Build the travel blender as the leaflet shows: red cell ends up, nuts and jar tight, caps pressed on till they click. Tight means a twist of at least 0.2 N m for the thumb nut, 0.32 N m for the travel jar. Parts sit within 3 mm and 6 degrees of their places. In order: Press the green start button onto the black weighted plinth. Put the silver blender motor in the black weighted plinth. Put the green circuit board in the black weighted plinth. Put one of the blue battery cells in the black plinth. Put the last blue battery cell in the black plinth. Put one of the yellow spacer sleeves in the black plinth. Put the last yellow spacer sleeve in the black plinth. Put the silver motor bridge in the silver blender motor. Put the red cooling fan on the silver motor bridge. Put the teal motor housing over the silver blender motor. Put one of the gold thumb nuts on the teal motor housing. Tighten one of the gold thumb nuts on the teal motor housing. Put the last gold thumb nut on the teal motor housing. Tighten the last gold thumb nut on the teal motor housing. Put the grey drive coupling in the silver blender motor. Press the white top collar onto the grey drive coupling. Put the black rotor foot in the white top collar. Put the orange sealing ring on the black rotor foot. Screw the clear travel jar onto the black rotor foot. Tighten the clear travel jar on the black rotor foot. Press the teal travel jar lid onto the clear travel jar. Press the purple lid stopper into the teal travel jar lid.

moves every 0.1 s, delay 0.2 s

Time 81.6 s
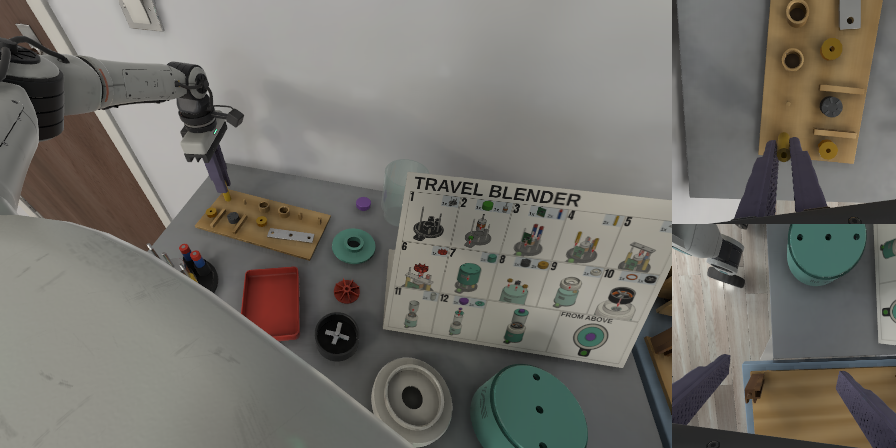C549 R608601242500600500544500590128e619553170 L430637397500600500491500400015e414541330 E536549

L500493500
L500484499
L498475496
L497470491
L492471477
L488475463
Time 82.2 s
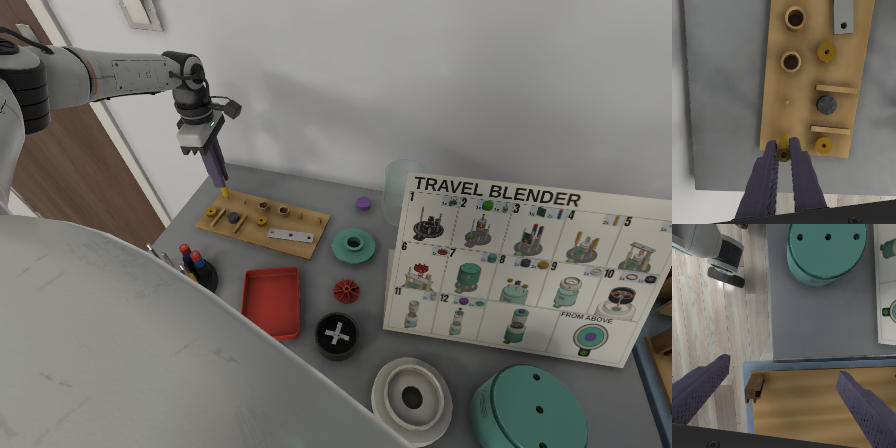C549 R608601242500600500544500590128e619553170 L430631397500600500491500400015e411538328 E536549

L485476454
L484475450
L484474450
L484474450e471513457
L484478448e475517456
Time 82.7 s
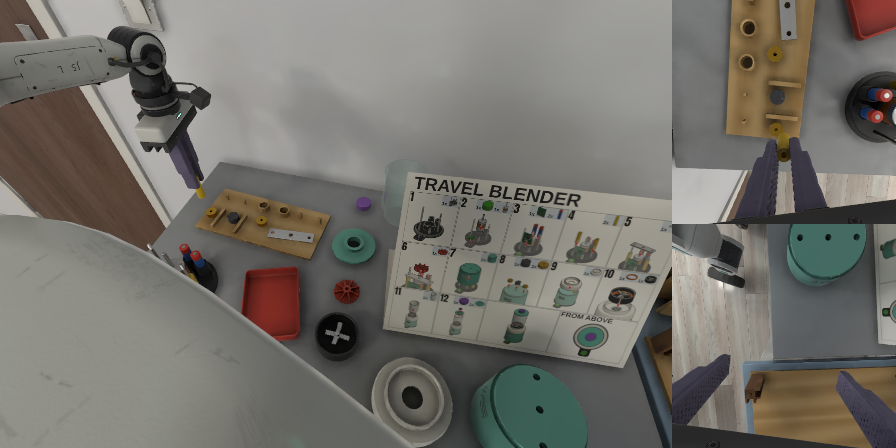C549 R608601242500600500544500590128e619553170 L423616377500600501491502400015e388536310 E536549

L484484448e479519454
L484493452
L487503459
L491507471
L495506483
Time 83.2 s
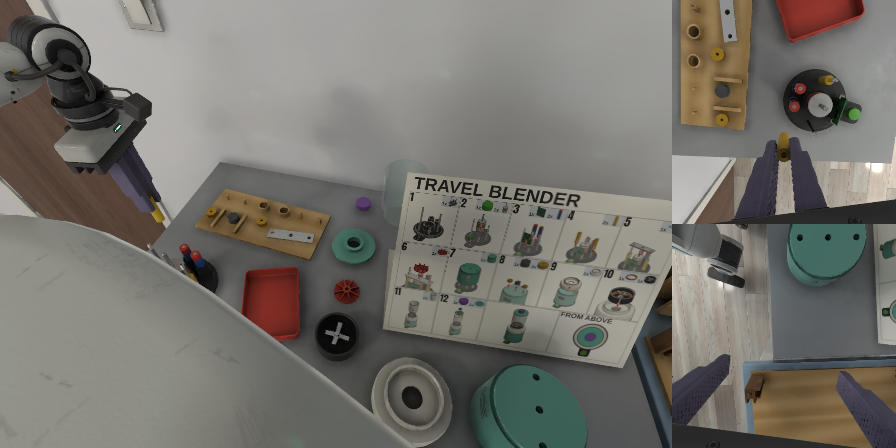C549 R608601242500600500544500590128e619553170 L414606349500600502492502400015e375545284 E536549

L498503493
L499501498
hold
hold
L500502500
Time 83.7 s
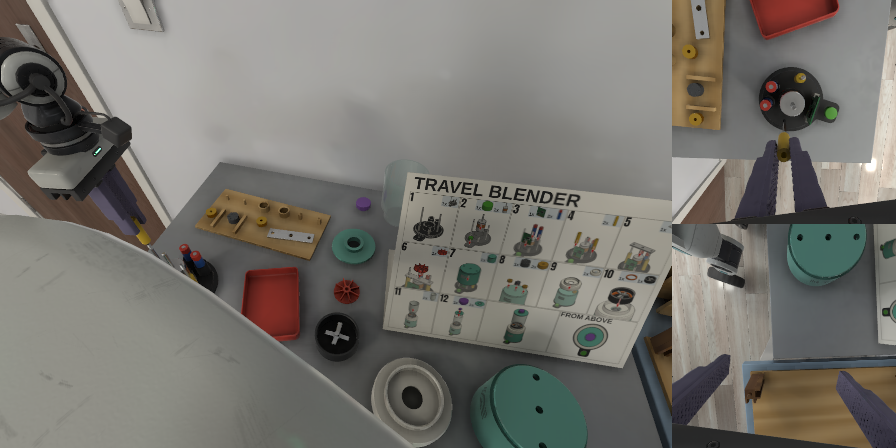C549 R608602242500600500544500590128e619553170 L412608340500600500491500400015e373546276 E536549

L500505500
L500506500
L500507500
L500510499e500502499
L500514500e500503499
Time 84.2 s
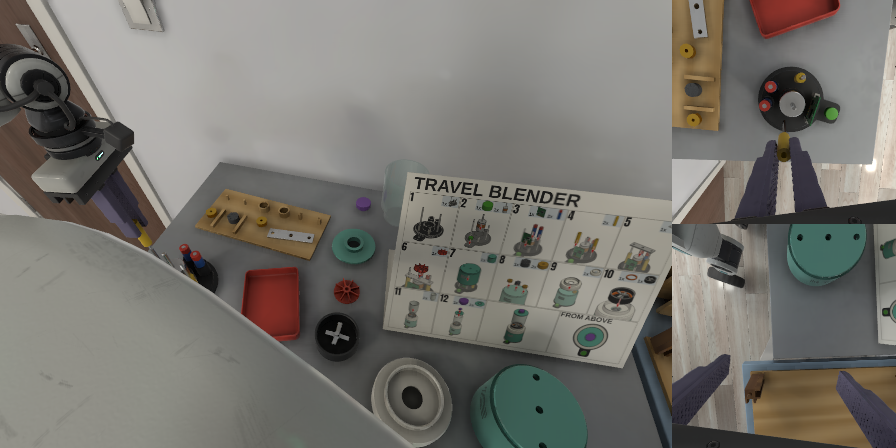C549 R608602242500600500544500590128e619553170 L412610340500600500491500400015e373546276 E536549

L500518500e500503499
L500522500e500502499
L500523500
L500523500
L500524500
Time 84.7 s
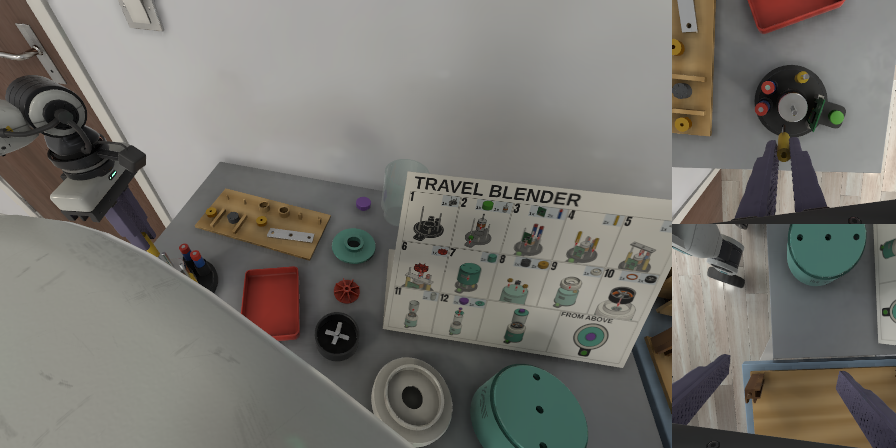C549 R608601242500600500544500590128e619553170 L412620340500600500491500400015e373547276 E536549

L500523500
L500521500e501502503
L500518500e501502503
L500513500e501501503
L500508500e501502502
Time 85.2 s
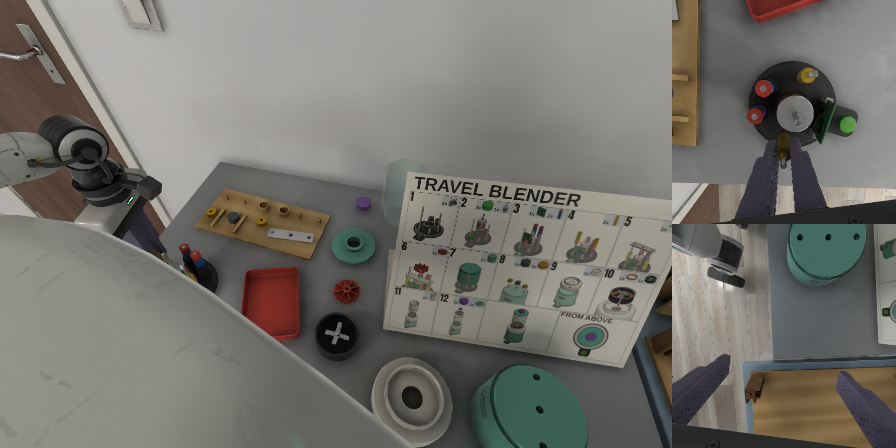C549 R608601242500600500544500590128e619553170 L412632340500600500491500400015e373546278 E536549

Le500501500
hold
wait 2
L500500500500500500514
L500500500500500500508
hold
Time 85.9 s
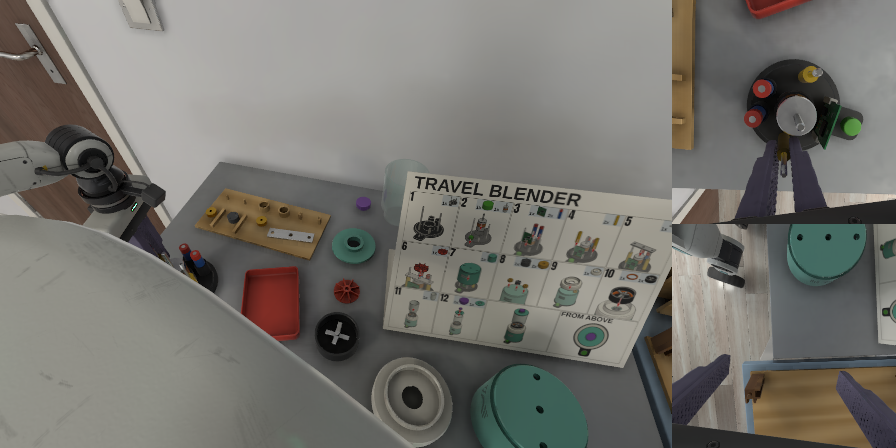C549 R608601242500600500544500590128e619553170 L412635340500600500491500400014e373547279 E536549

hold
hold
hold
hold
hold
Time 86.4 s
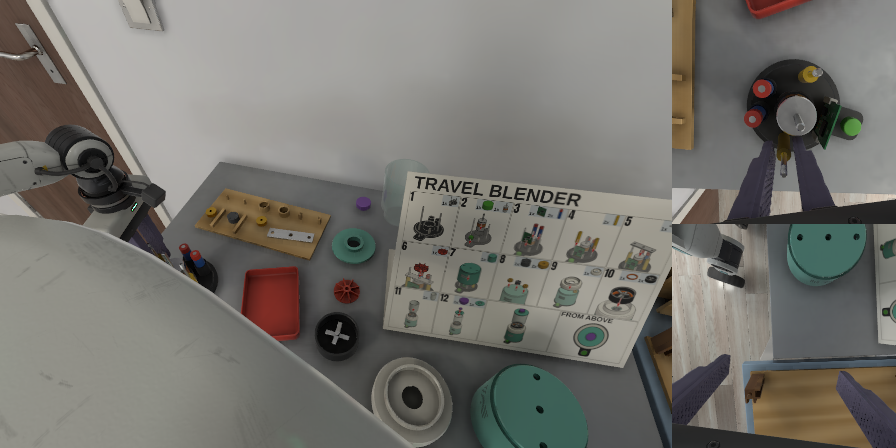C549 R608601242500600500544500590128e619553170 L412635340500600500491500400022e373547279 E536549

L500493500
L500483500
L500469499
L501459500e499501494
L502460501e500502498
L506467503499501500505e501500505
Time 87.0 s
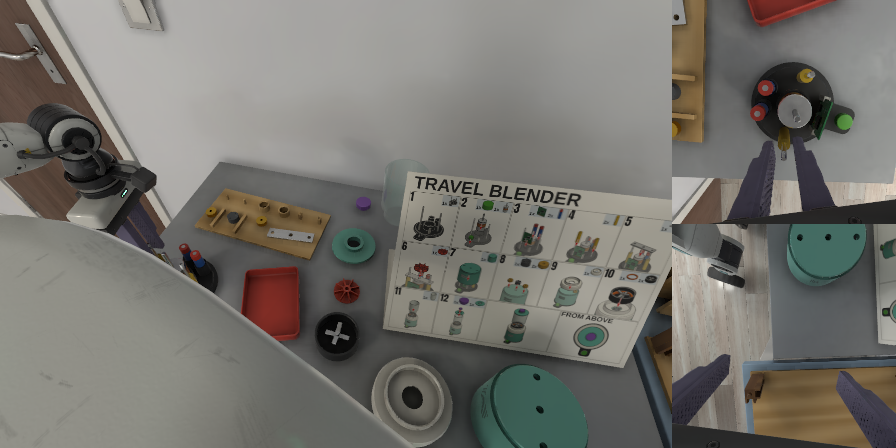C549 R608601242500600500544500590128e619553170 L412625340500600500491500400022e373546277 E536549

L517483507
L529498513500501501500
L539510518500501501500
L546517520500502500503
L549522521500502499500
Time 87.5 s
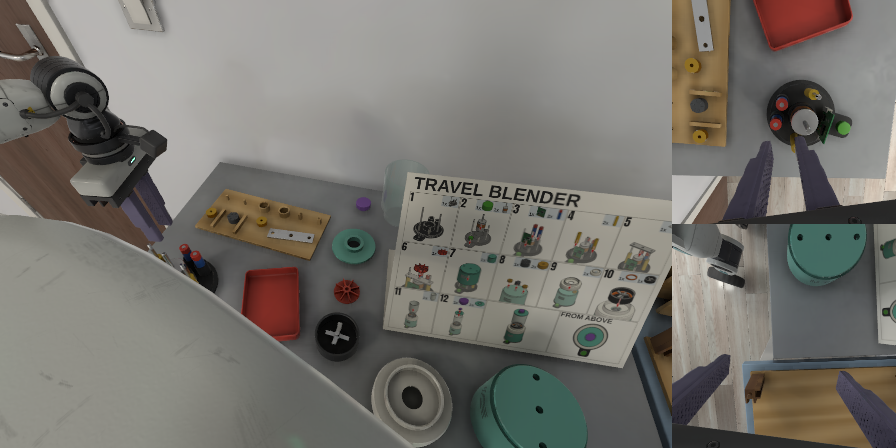C549 R608602242500600500544500590128e619553170 L421615344500600500490500401027e374545283 E536549

L548525521500502499500
L548525521
L548525521501502499505
L548525520501502499500
L547525520501502500500
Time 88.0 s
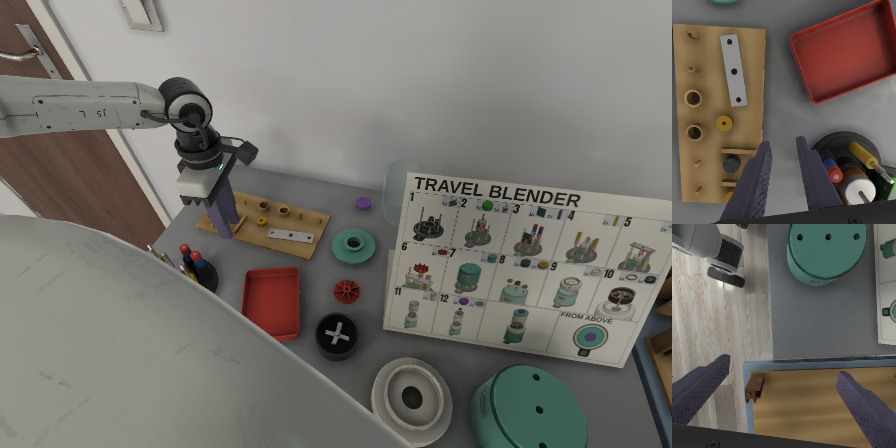C549 R608601242500600500544500590128e619553170 L448628356499600499487499401035e389536311 E536549

L542522518
L536518516501501499503e538503522
L525512512e526501513
L514507507501501499500
L506503503
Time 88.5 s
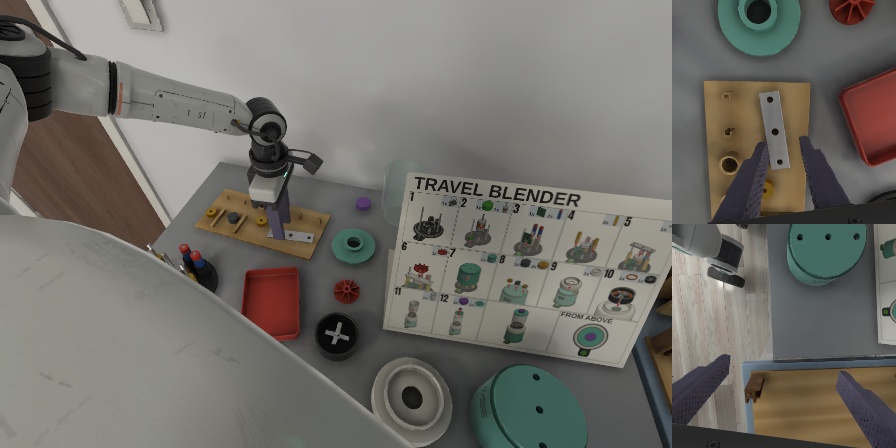C549 R608601242500600500544500590128e619553170 L471640365499600499484499401038e414536330 E536549

L502501501
hold
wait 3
L499500500
hold
L499500501
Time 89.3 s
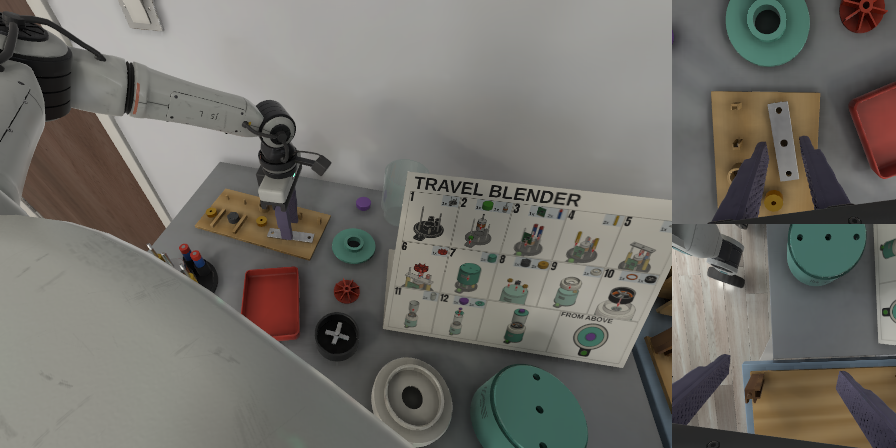C549 R608601242500600500544500590128e619553170 L474641367500600500483500401038e418536332 E536549

hold
L500500500
hold
L500503499
L500509499499500500500
L500512500
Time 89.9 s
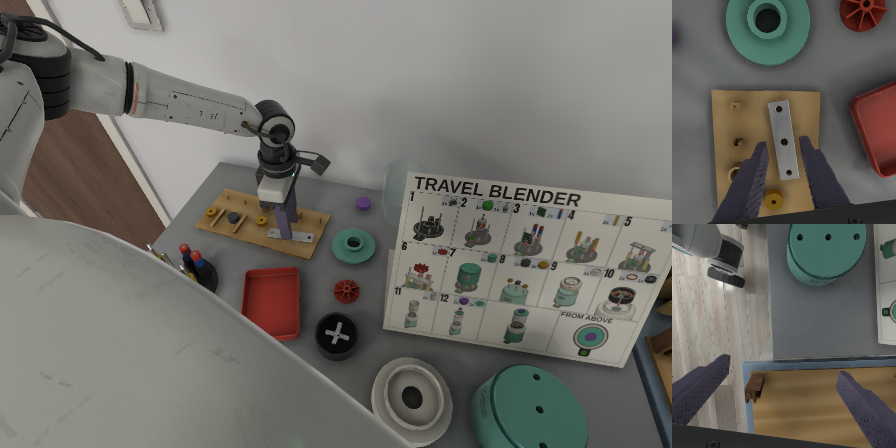C549 R608601242500600500544500590128e619553170 L473641367500600500483500401038e418536332 E536549

L501511500
L501508500
L500505500
hold
hold
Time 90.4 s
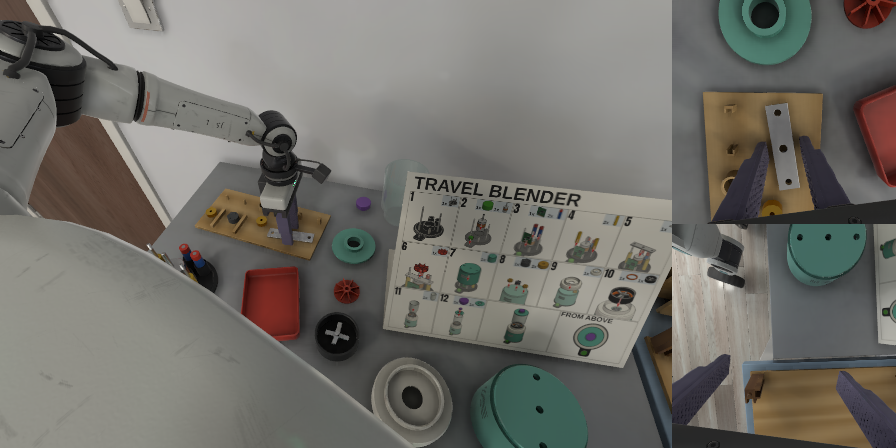C549 R608601242500600500544500590128e619553170 L473646366500600499483499401038e420538333 E536549

L500500500500500500462
hold
hold
hold
hold
hold
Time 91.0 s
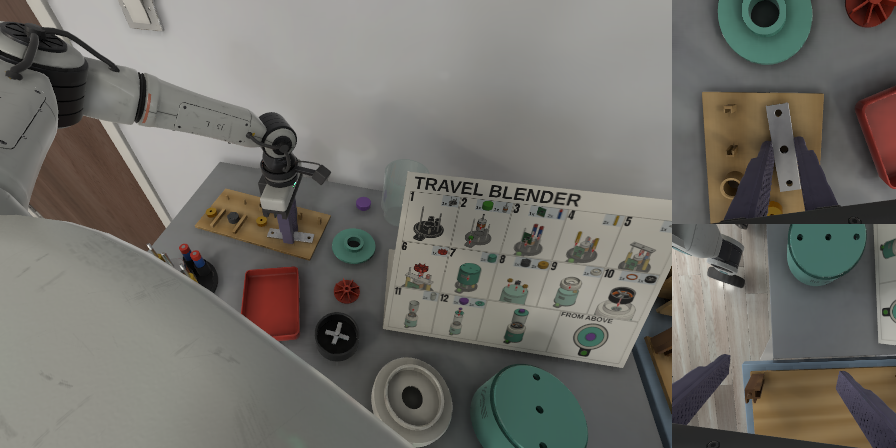C549 R608601242500600500544500590128e619553170 L473647367500600499483499401026e420539333 E536549

L499493500
L497485499
L488480493500502500500
L477478485500505500500
L467475479500507500500
L460473475499508500500
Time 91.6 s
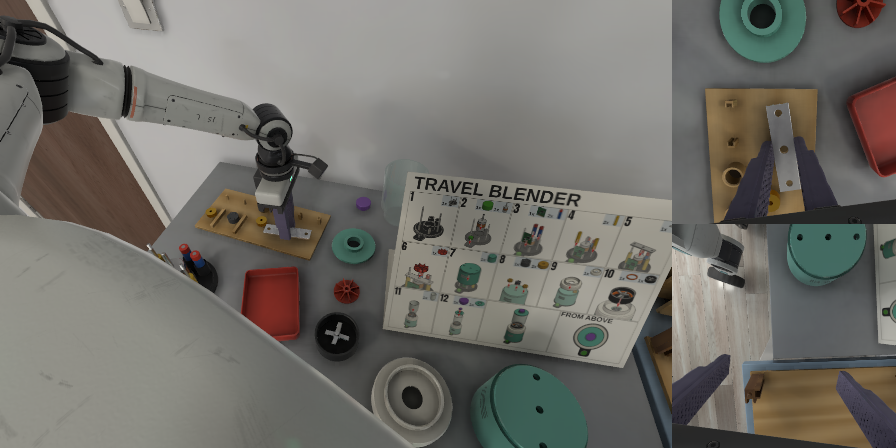C549 R608601242500600500544500590128e618553170 L471641365500600500482500402026e416536331 E536549

L458473474499508500500
L458473473499509500500
L457473473499509501500
L457473473499509501500
L457475473499509501500e471517449
